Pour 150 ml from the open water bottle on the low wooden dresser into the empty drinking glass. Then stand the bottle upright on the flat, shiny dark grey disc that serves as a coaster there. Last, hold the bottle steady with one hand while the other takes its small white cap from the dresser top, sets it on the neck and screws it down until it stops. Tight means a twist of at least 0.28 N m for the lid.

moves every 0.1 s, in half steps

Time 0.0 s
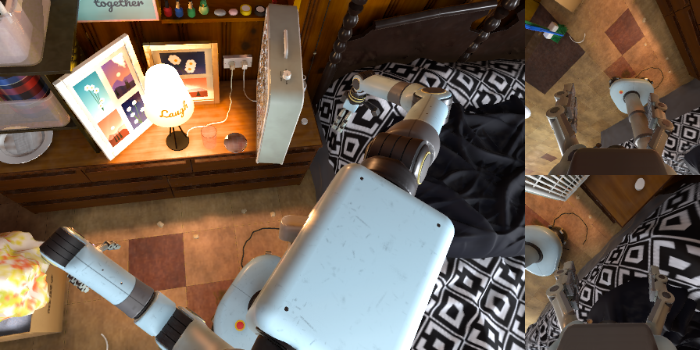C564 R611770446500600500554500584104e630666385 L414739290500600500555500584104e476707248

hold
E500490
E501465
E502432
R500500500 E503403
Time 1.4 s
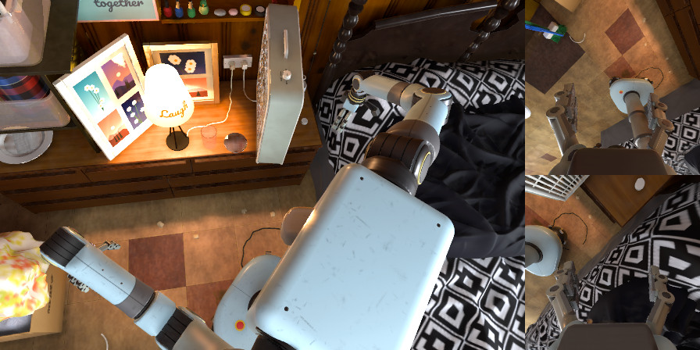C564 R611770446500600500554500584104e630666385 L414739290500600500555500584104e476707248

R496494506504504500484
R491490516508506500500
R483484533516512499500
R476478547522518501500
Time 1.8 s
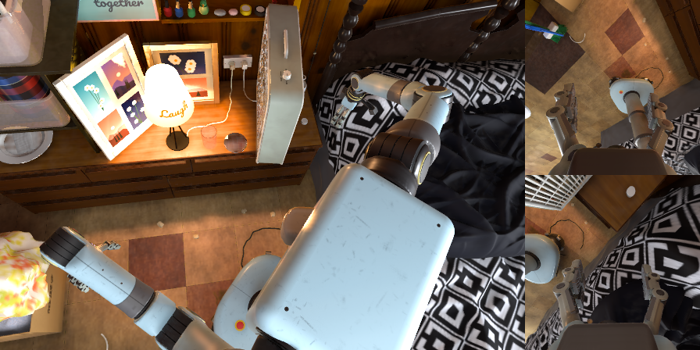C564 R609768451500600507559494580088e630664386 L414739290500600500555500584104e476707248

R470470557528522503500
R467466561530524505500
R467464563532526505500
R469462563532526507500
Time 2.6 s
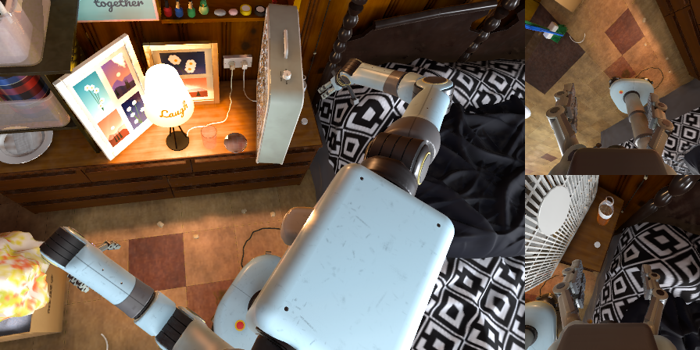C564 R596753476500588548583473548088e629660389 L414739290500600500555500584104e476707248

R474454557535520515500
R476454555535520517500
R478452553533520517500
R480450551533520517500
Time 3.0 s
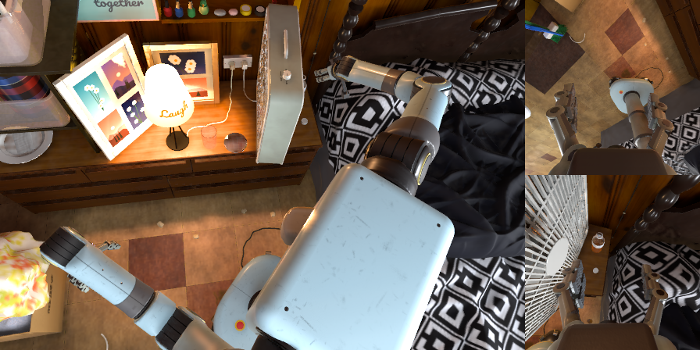C564 R592744487499575567592474530088e628660390 L414739290500600500555500584104e476707248

R480450549533518519500
R480448547533516519500
R482448545533516521500
R482448543533516521500
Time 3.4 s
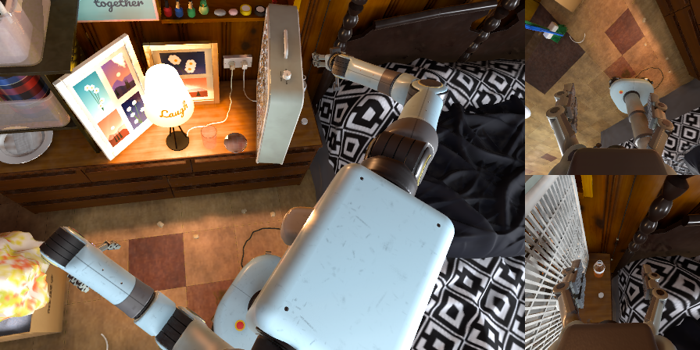C564 R588734496499558582598482514088e626663390 L414739290500600500555500584104e476707248

R482448541533516521500
R482446541533514521500
R481450535533512519500
R481456529529512517500
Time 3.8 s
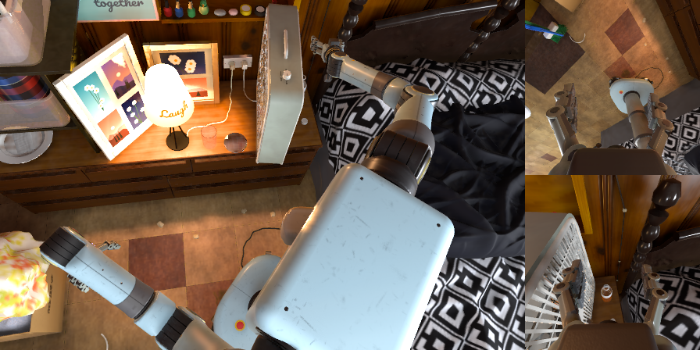C564 R583723504500539592600495502088e623669389 L414739290500600500555500584104e476707248

R485468521521510513500
R491478514514506509500
hold
hold
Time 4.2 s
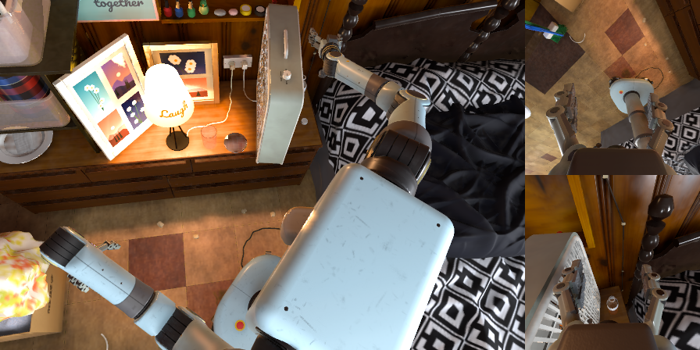C564 R582719507502531595600500498088e619674389 L414739290500600500555500584104e476707248

hold
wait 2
R500502500 L500502500
R500508500e500510500 L500508500e500510500
R500516500e500516500 L500516500e500518500
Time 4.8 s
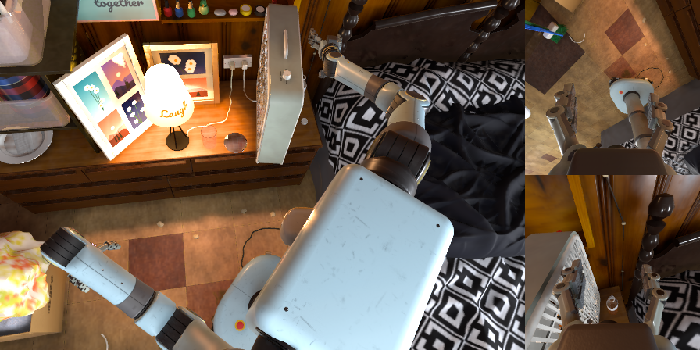C564 R582721507502531595600500498088e619675389 L414740290500600500555500584104e476707248

R500524498e502524500 L502524498e500526500
R500528500e502528500 L500528500e500532500
R502536500e500536502 L500536498e500540500
R502542500e500542500 L500542500e500544500
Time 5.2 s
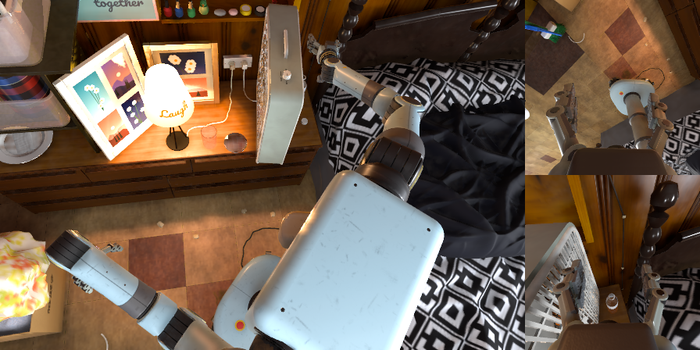C564 R582727507502531595600500498088e619680389 L414747290500600500555500584104e476713248

R500548500e498548500 L500548500e502546500
R500554498e496554498 L502556500e502548498
R500552498e496550498 L500552498e502548498
R500548498e498546500 L500548498e500546500
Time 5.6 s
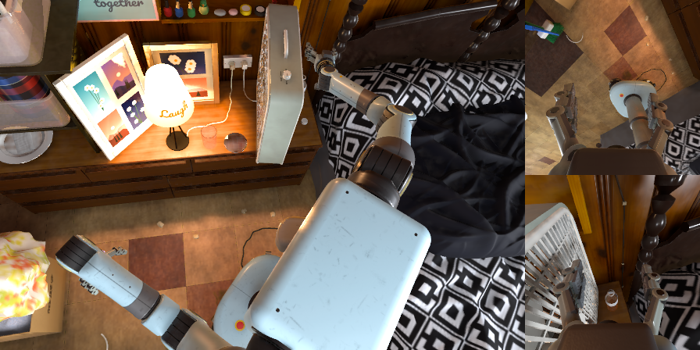C564 R582738507502531595600500498088e619691388 L414758290500600500555500584104e476723248

R500542500e500542502 L500542500e500546500
R500546500e498544502 L502546500e500546500
R500542500e500542502 L500544500e500546500
R500542498e500542502 L500544500e498546500
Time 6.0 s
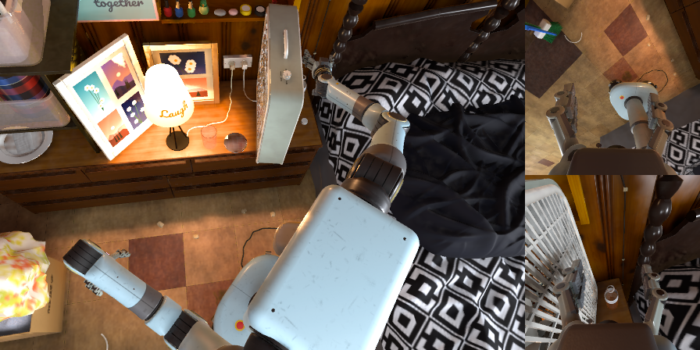C564 R582747507502531595600500498088e619699389 L414767290500600500555500584104e477732248

R500542498e500542502 L500544500e498546500
R500544500e500542502 L500542500e500546500
R500544500e500542502 L500544498e500546500
R500542500e500540502 L500544498e498546500
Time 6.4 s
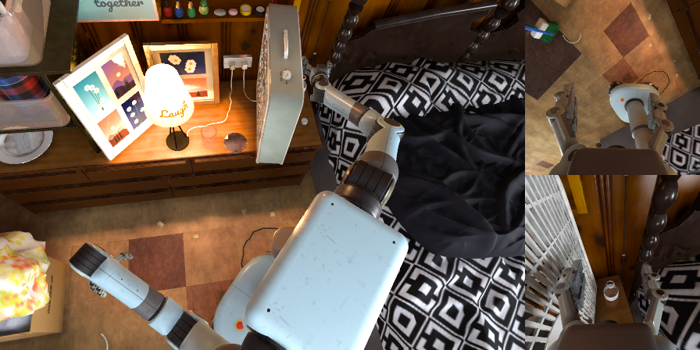C564 R582756507502531595600500498088e619708389 L414776290500600500555500584104e476741248

R502542500e502538502 L500544498e498546500
R502540500e502538504 L500542500e498546502
R500544500e500540502 L500544500e500546502
R500542498e500538504 L502542500e498546502
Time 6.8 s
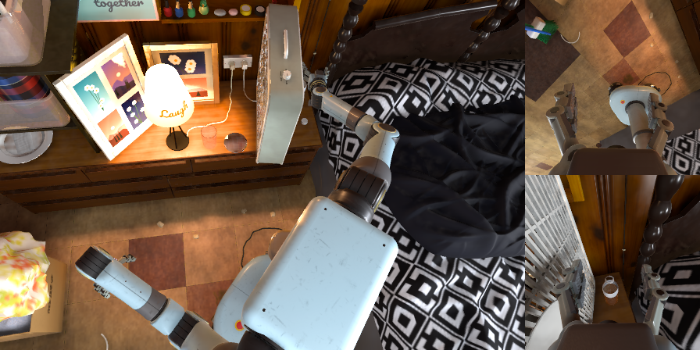C564 R582765507502531595600500498088e619716389 L414785290500600500555500584104e476751248

R500544498e500540502 L500544500e500546502
R500542500500500498500e500540502 L500546500e500546502
R500544500e500540502 L502550498500500498500e500546500
R500542500e500538504 L504550498e500548500
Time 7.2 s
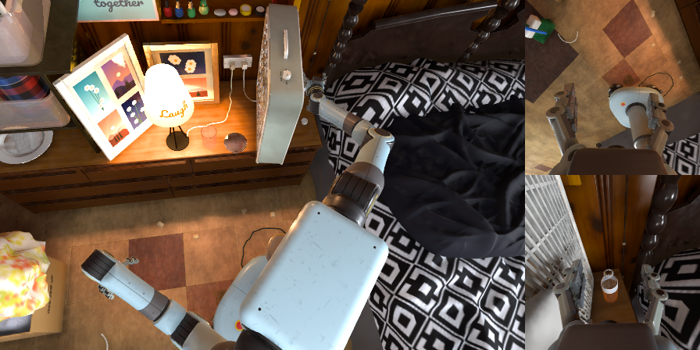C564 R582774507502531595600499498088e619724390 L414795289501600500555499584104e476760248

R500542498e502536504 L504552498498500498500e500548500
R500542498e502534504 L504552498498500498500e500548502
R500544500e500538504 L504558498498500496500e500548500
R500542500e500536504 L504558496e500548498
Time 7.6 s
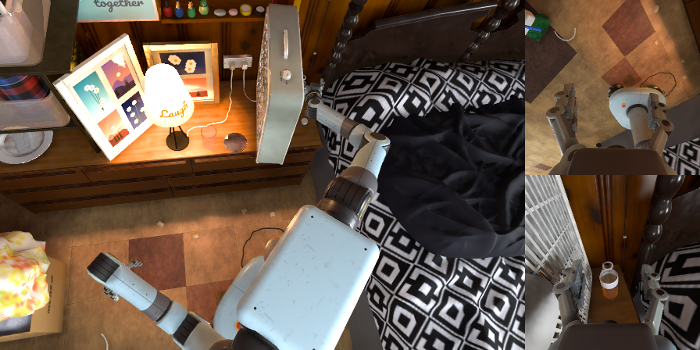C564 R582783507502531595600499498088e619731391 L415806289503600499555499584104e476770248

R500540500e500534506 L504556496498500498500e502548498
R500542500e500534504 L504556496498500498500e502548500
R502542500e500534506 L506556498498500496500e500548500
R500544500e500534506 L506558496e500550500
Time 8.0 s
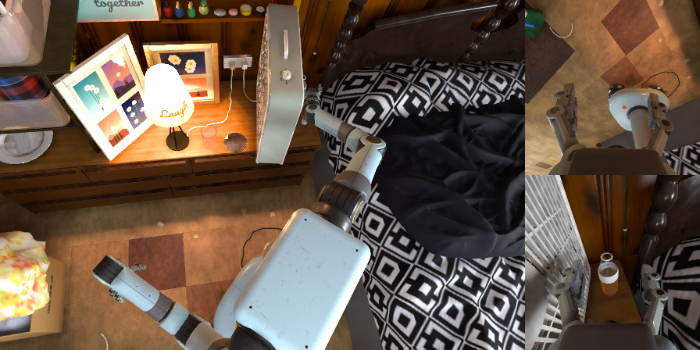C564 R582792507502531595600499498088e619738392 L416817288505600497555499584104e477780248

R500544500e500536506 L506560496498500496500e502552498
R500546500e500536506 L508564494e502552498
R500544500e500534506 L506564496498500496500e502552500
R500544498e500532506 L508562496498500496500e502552500
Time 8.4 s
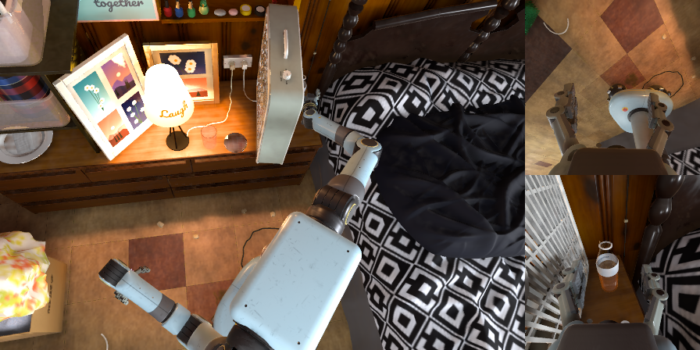C564 R582801507502531595600499498088e619745393 L417830287507600496555499584104e477790247

R500544498e500530508 L508562496498500496500e502552500
R500542500e498530508 L508562496498500496500e502552500
R500542500e498530508 L508560494498500496500e502550500
R500542500e496528508 L508560494498500496500e502550500
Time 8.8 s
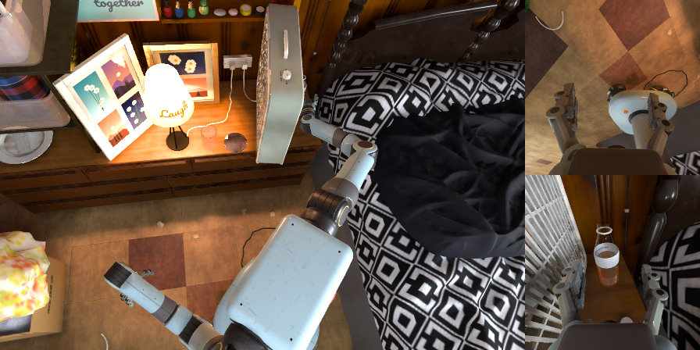C564 R582810507502531595600499498088e619751395 L419843287510599494555499584104e477800247

R500540500e496524510 L508560494498500496500e502550500
R500536500e497518514 L508556494498500496500e502550500
R500530500e497506518 L506548496498500496500e500548502
R500524500e495502516 L506538496498500498500e500540502
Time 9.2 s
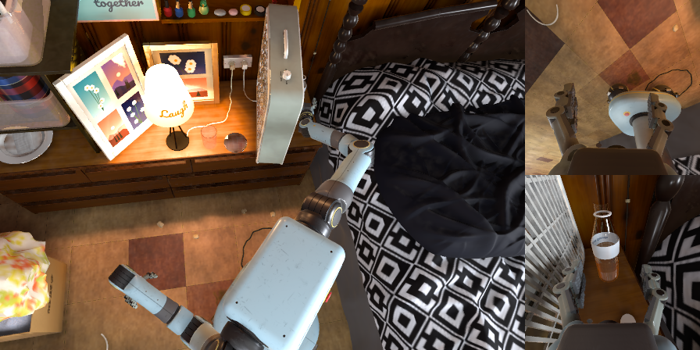C564 R582817507502531595600499498088e618755397 L420854286513599492555499584104e477810247

R500516500e496502510 L504528498498500498500e502528502
R500510500500500502500e498504504 L504516498e502514500
Re500502502 L502508498
hold
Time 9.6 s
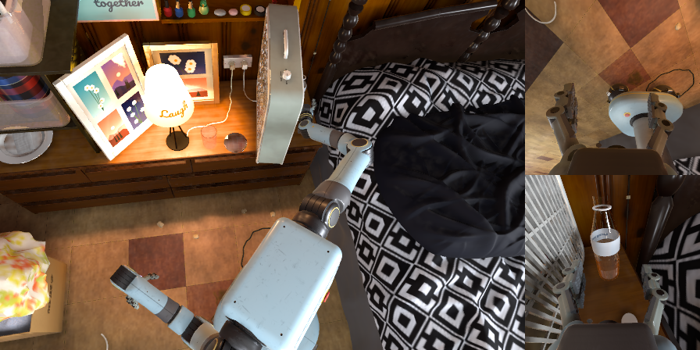C564 R582819507502531595600500498088e618755399 L421856285513599492555500584104e478814247

R500498498
hold
R500500500
E538500
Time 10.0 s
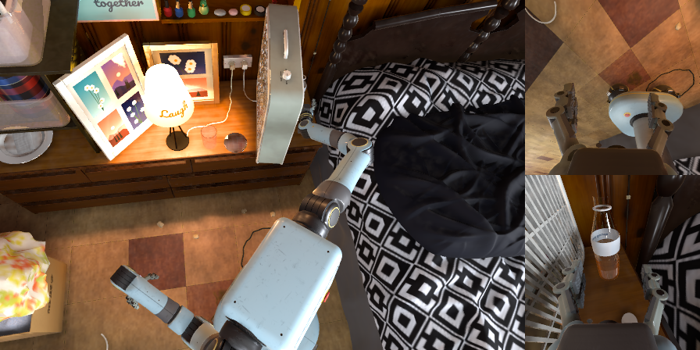C564 R582819507502531595600500498088e617755399 L421856285513599492555500584104e478814247

hold
hold
hold
hold
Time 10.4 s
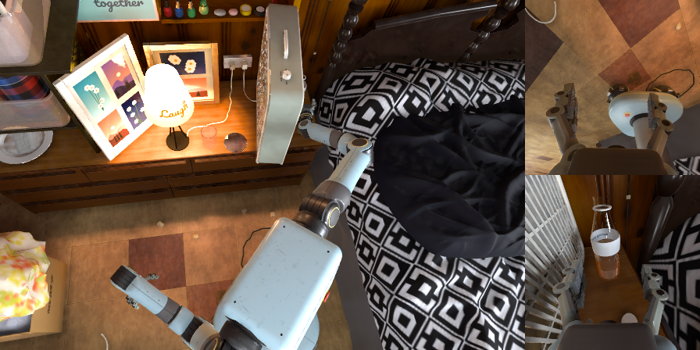C564 R582819507502531595600500498088e617755399 L421857285513599492555500584104e478814247

hold
hold
R500500504
R497500512
R492504525
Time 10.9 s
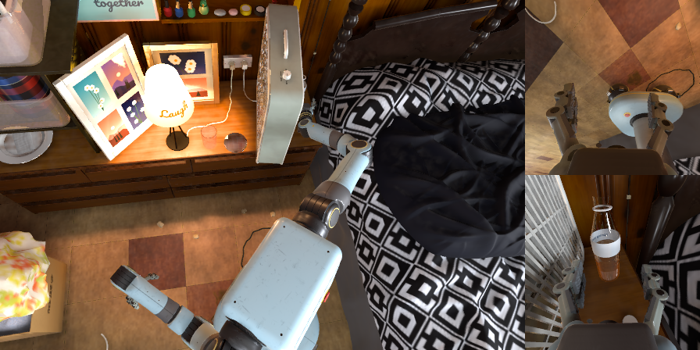C564 R581819508502531595600500498088e617757398 L421857285513599492555500584104e478814247

R486506539502500500500
R487510557
R492510570
R496510566
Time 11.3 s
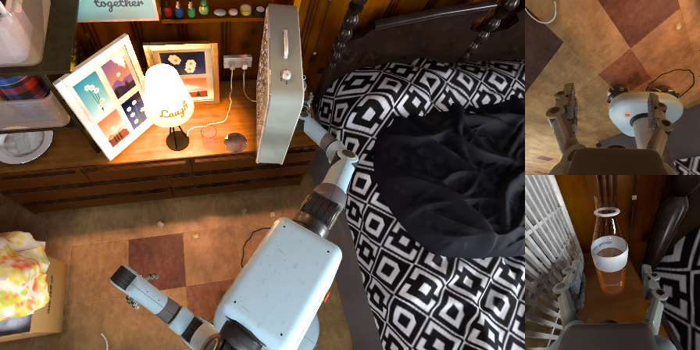C564 R579821521502531595600500498088e608773397 L421857285513599492555500584104e478814247

R499508554
R500504540
R499502530
R500502520
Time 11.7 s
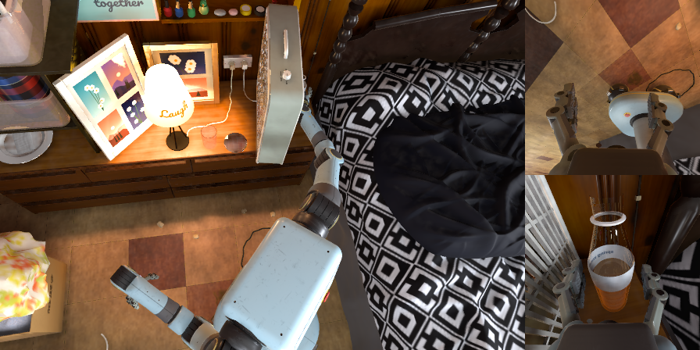C564 R579822529502530595600500498088e595778400 L421857285513599492555500584104e478814247

R501502512
hold
hold
hold
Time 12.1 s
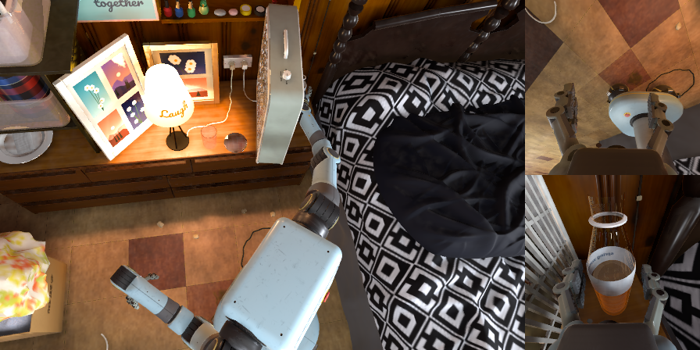C564 R579822530502530595600500498088e592778401 L421857285513599492555500584104e478814247

R500498500500500500469
hold
hold
hold
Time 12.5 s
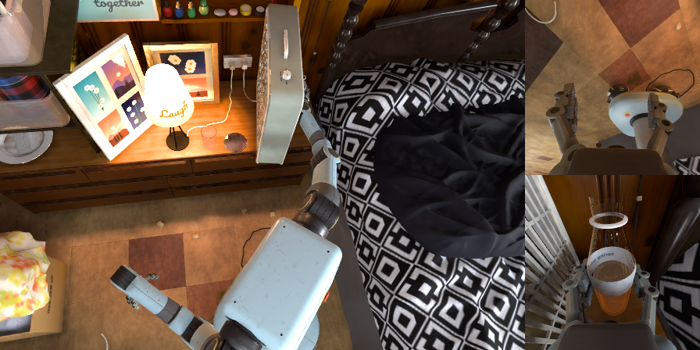C564 R579822530502530595600500498059e591778401 L421857285513599492555500584104e478814247

hold
R502500498
hold
hold
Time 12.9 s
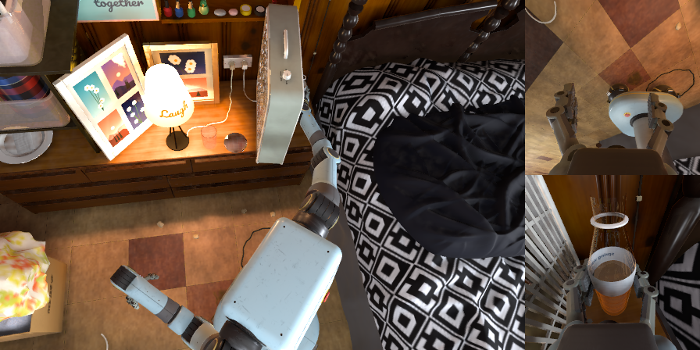C564 R579822530502530595600500498058e592778401 L421857285513599492555500584104e478814247

hold
R500500500
hold
hold
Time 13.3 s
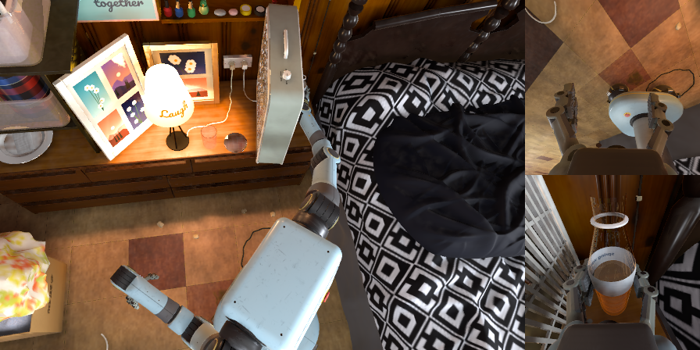C564 R579822530502530595600500498058e591778401 L421857285513599492555500584104e478814247

R502496498
R502490498
R502476496
R499460494
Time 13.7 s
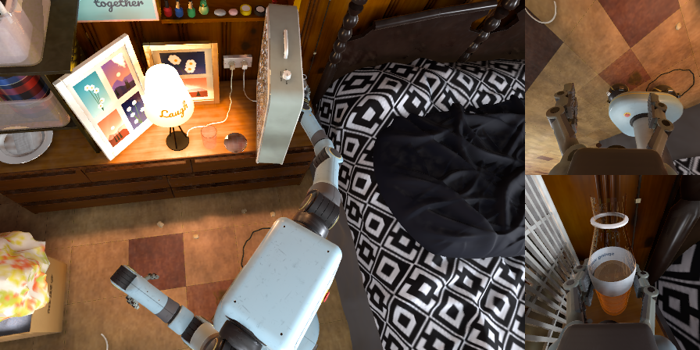C564 R579820529502530595600500498058e594778401 L421857285513599492555500584104e478814247

R499458494
R499466494
R500478496 L500500500
R500488498500500500500
